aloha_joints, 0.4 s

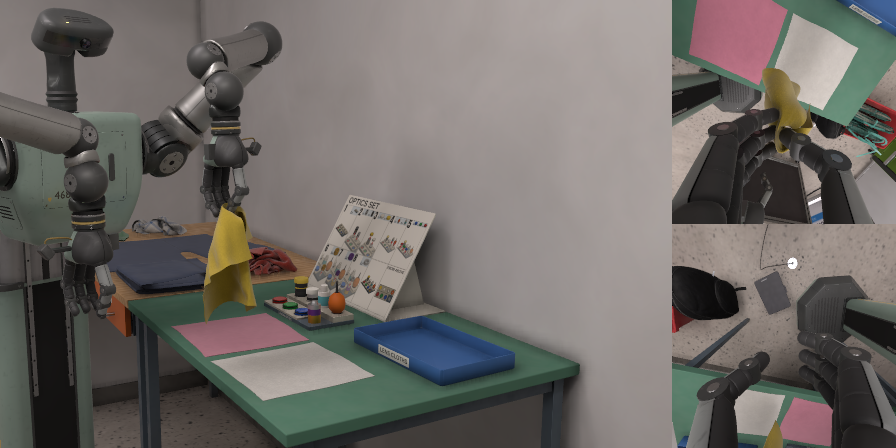R joints 119 34 -111 137 -70 13 10, 367 -134 174, 1 0 -100, -100 -1 -1, 33, tips 0 -26 145, 23 24 147, 0 25 147, -23 24 147. L joints 146 32 -118 121 -69 39 -4, 432 143 335, 4 0 -100, 100 2 4, 0, tips 0 4 142, 23 -14 147, 0 -13 148, -23 -14 146. Torso joints 717. Base. Camera 1621 -869 566, -66 74 -17, 75 67 0
[2.540, 0.553, -2.057, 2.110, -1.212, 0.683, -0.063, 0.00, 0.000, 0.004, 0.142, 0.023, -0.014, 0.147, 0.000, -0.013, 0.148, -0.023, -0.014, 0.146, 2.083, 0.593, -1.942, 2.390, -1.214, 0.227, 0.176, 0.26, 0.000, -0.026, 0.145, 0.023, 0.024, 0.147, 0.000, 0.025, 0.147, -0.023, 0.024, 0.147, 0.717, 0.000, 0.000, 0.000]

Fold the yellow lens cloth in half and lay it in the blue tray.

[2.541, 0.554, -2.056, 2.112, -1.212, 0.683, -0.063, 0.00, 0.000, -0.001, 0.139, 0.023, -0.014, 0.146, 0.000, -0.003, 0.145, -0.023, -0.014, 0.147, 2.084, 0.592, -1.941, 2.391, -1.214, 0.227, 0.178, 0.27, 0.000, -0.026, 0.145, 0.023, 0.023, 0.147, 0.000, 0.026, 0.147, -0.023, 0.024, 0.147, 0.717, -0.001, -0.001, 0.103]
